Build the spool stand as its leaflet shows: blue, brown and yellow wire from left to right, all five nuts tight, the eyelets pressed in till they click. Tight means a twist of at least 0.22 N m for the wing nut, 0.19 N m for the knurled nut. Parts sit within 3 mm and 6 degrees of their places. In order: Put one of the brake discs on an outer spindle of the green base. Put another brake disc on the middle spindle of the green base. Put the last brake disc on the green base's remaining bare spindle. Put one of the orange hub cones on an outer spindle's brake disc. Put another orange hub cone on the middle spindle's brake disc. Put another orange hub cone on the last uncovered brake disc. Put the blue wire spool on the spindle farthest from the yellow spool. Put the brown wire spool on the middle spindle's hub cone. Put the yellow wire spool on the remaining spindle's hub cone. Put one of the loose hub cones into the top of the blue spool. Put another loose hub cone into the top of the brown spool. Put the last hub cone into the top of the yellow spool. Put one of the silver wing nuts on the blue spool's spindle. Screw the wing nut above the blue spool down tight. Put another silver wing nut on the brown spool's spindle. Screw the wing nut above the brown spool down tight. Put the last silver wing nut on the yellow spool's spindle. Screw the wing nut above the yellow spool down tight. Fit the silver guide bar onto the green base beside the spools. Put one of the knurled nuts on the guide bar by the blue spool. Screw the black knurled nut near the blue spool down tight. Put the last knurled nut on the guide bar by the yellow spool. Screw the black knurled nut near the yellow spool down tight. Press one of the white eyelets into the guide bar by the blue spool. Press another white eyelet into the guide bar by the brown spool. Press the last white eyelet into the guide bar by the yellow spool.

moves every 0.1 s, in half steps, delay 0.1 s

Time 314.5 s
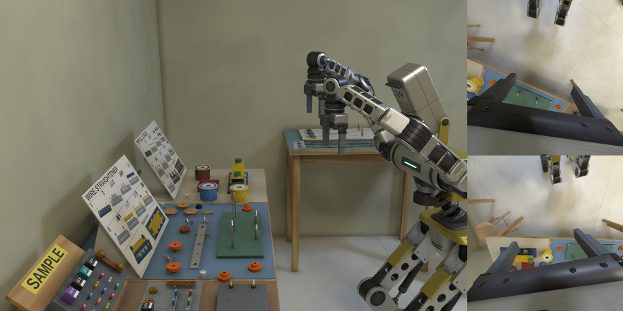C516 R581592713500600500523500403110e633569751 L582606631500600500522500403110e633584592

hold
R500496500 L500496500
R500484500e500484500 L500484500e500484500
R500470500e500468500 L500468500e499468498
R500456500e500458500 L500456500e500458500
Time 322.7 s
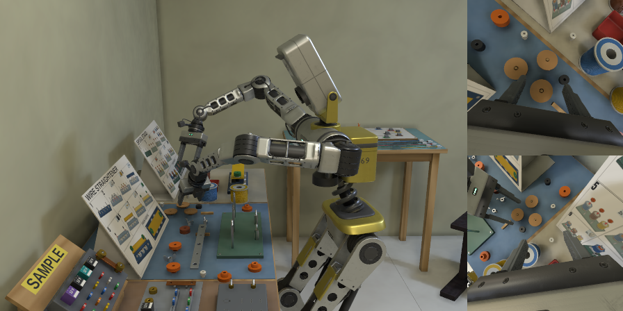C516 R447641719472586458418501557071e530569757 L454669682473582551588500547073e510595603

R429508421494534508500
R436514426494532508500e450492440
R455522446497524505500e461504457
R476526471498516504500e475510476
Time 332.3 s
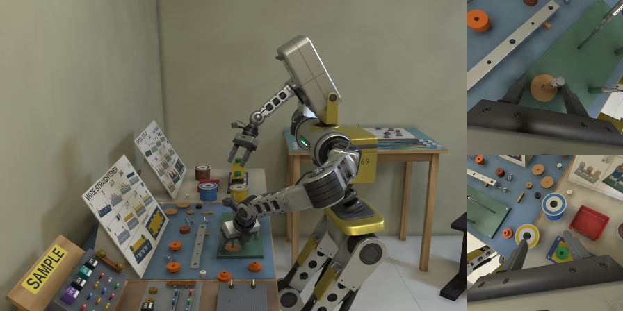C516 R499646727455582464438500578071e581560764 L495676601472581551588500548068e554600525

Re518538521
R500500500e518544521
Re518546521
Re517550520
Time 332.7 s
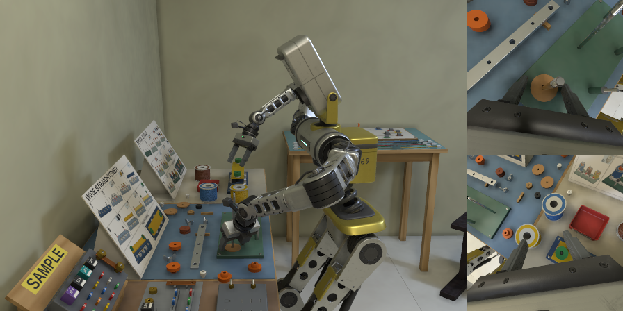C516 R499646727455582464438500578071e585567767 L495676601472581551588500548068e554600525

Re515552518
Re514552517
Re513552515
Re509552514
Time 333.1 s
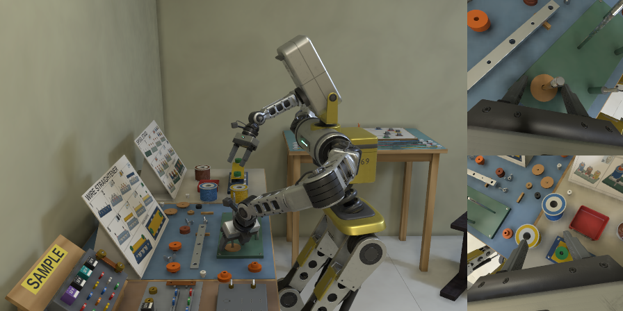C516 R499646727455582464438500578071e588578771 L495676601472581551588500548068e554600525

Re507552512
Re509552511
Re504550507
hold
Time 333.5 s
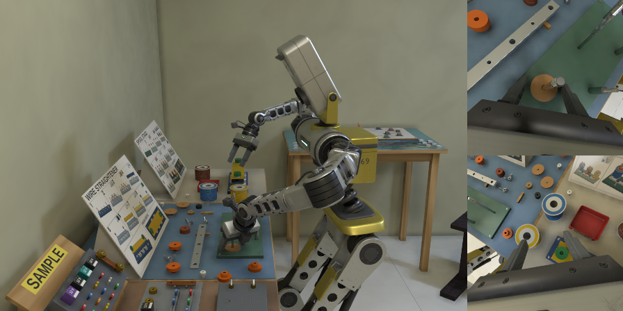C516 R499646727455582464438500578071e590590774 L495676601472581551588500548068e554600525

hold
hold
R497486497 L502476496499500498500
R492474494 L508452488497500500496
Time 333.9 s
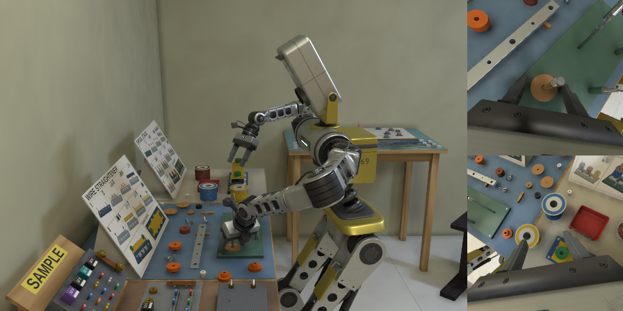C516 R499646727455582465438500578071e590593774 L495676601472581551588500548068e554600525

R475480482 L522442464
R453496466 L537450438500500500493
R435512453 L545468420
R424520446 L551486411
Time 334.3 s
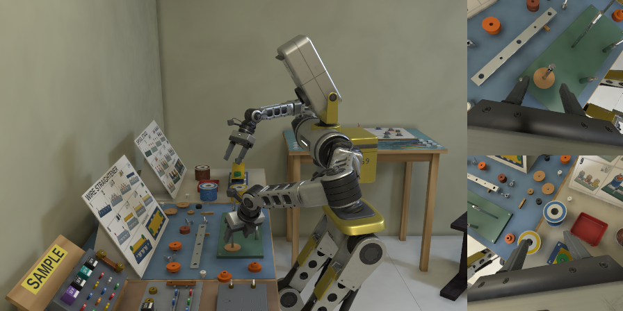C516 R494642723455582464438500578071e582594777 L500666593472582550588500548061e567599521

R421524443 L551504411
R420526442 L546520417
R421528443 L532530442
R421530443 L518534469
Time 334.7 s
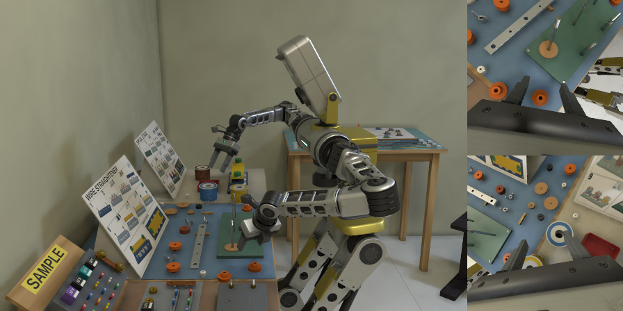C516 R477647711455582464438500578071e557602777 L510665574472582550588501548061e590605519

R421532443500502500500e405534467 L507522489
R423534445e407528458 L502510496
R423532445
R423534445
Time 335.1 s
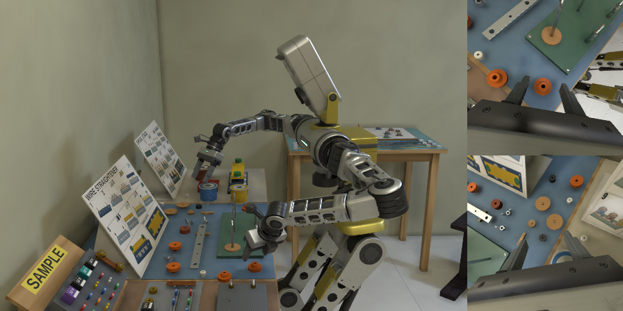C516 R460654699456582464438500579071e535610770 L513670570473582550588500548061e593606520

R424536446
R425540448
R428542451
R436542457
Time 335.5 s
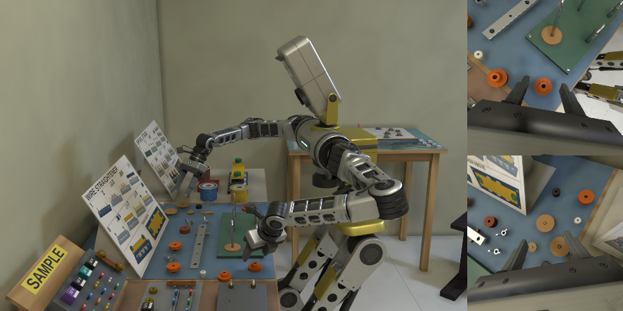C516 R444662686456582465438501579071e519616757 L513670570472582550588500548061e593606520

R457538471
R477532485
R490520498
hold
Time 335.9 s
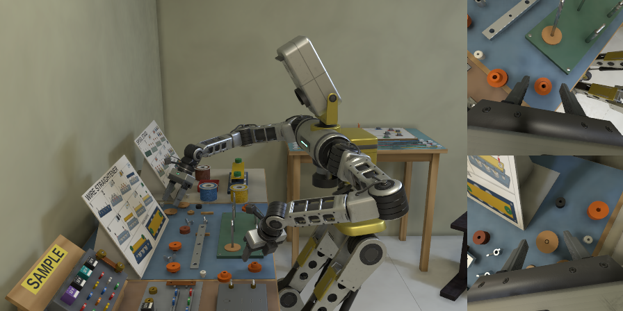C516 R434670679456582465438500579071e512621748 L513670570473582550588500548061e593606520

hold
hold
R500516497
R502532496498500501500
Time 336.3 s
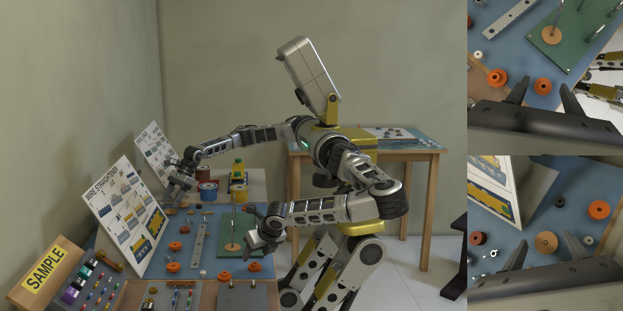C516 R434671679455582465438500579071e512621747 L513670570473582550588500548061e593606520

R502534496
R500528500
R500516500
hold
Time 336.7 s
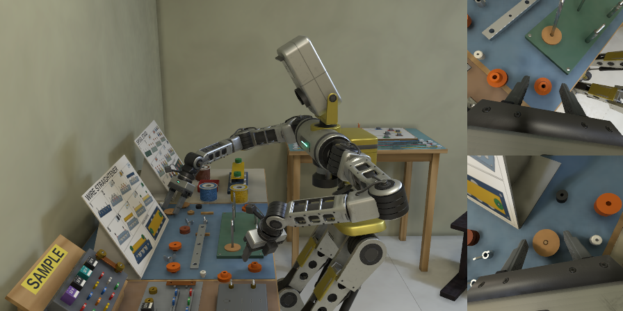C516 R434677679455582464438500579071e512624747 L513670570473582550588500548061e593606520

hold
R501500502500500500474
hold
R500500500
hold
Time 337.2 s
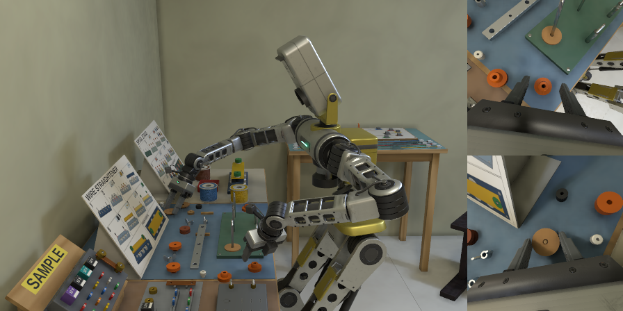C516 R434678679455582464438500579051e512624747 L513670570473582550588500548061e593606520

hold
R499500498500500500493
R499500498500500500504
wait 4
R503474495
R511448488
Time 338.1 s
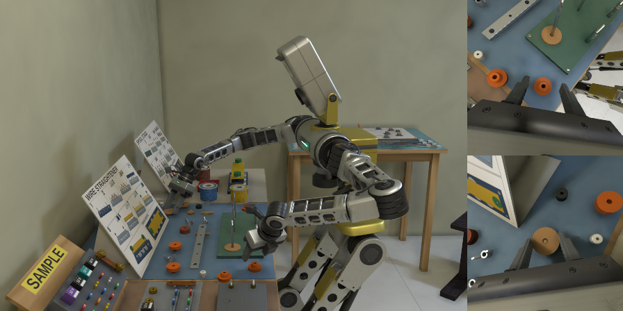C516 R434678679455582465438500579051e512624747 L513670570473582550588500548061e593606520

R532434470
R555440457
R569446445
R576452442
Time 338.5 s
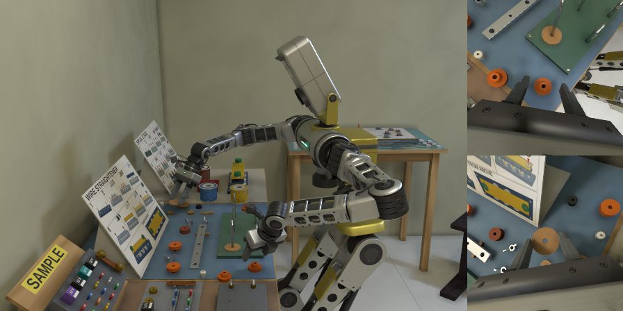C516 R443664672454582464438500579051e512620748 L513670570473582550588500548061e593606520

R578458437e488484489
R580462436
R583468434 L500500500
R583470434
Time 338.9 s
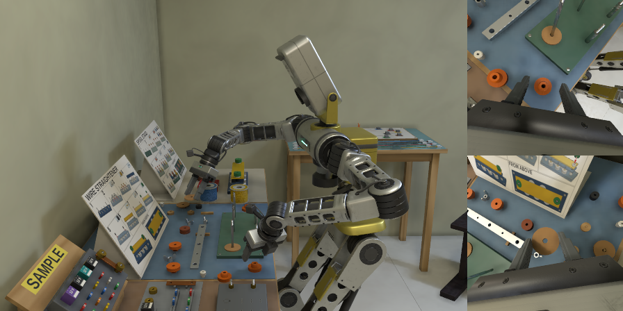C516 R460655658454582464438500579051e510617746 L513670570473582550588500548061e593605520

R581472435
R583474434
R584478432
R583482434
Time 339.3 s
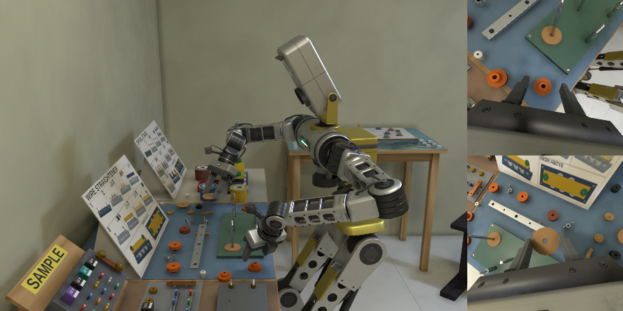C516 R478649644455582464438500579051e504617737 L513670570473582550588500548061e593606520

R578486437e472494419
R572494443e477494420
R550508461
R527518480
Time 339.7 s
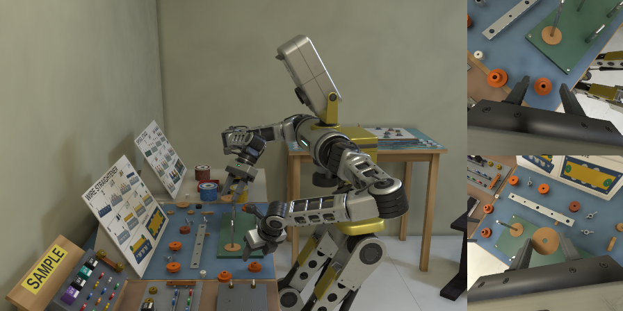C516 R494647631455582464438500579051e498616720 L513670570473582550588500548061e593605520

R509514492
hold
R500500500
hold
R500502500
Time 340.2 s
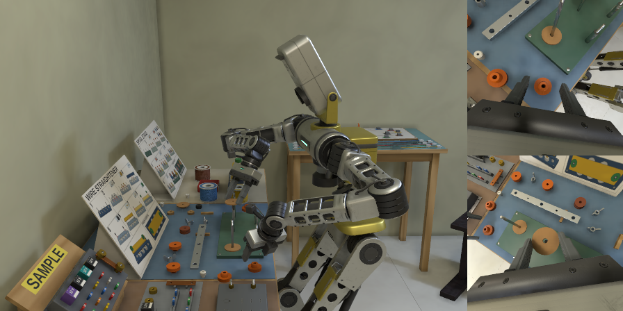C516 R496650630455582464438500579051e497618716 L513670570473582550588500548061e593605520

R500506500
R501512502
R501516502
R500518500
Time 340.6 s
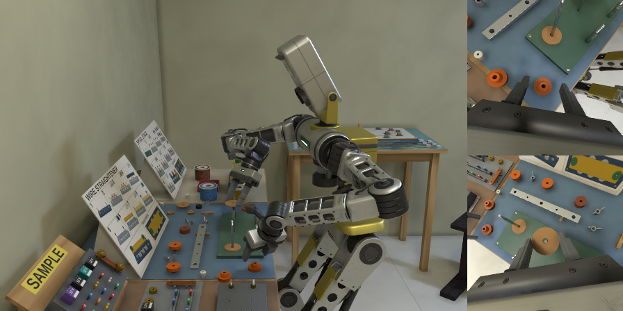C516 R497651630455582464438500579051e497618716 L513670570473582550588500548061e593605520

R500522500
R500530500
R500548500
R500564500
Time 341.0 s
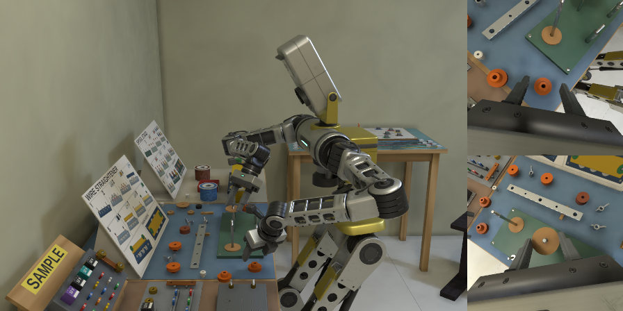C516 R496657630455582464438500579051e498621717 L513670570473582550588500548061e593605520

R500574500
R500572500
R500558500e509524505
R501542502e507514502
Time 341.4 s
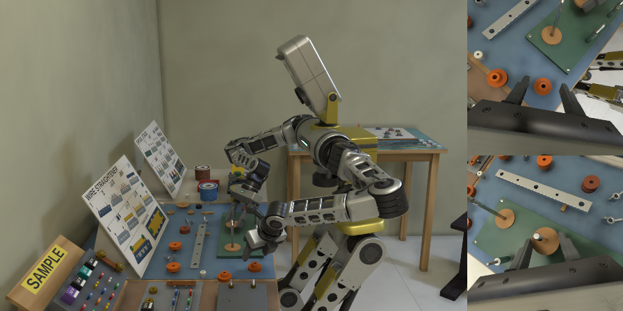C516 R497672630455582464438500579051e501629718 L513670570473582550588500548061e593605520

R501522502
R500508500
hold
hold
R500500500500500500517
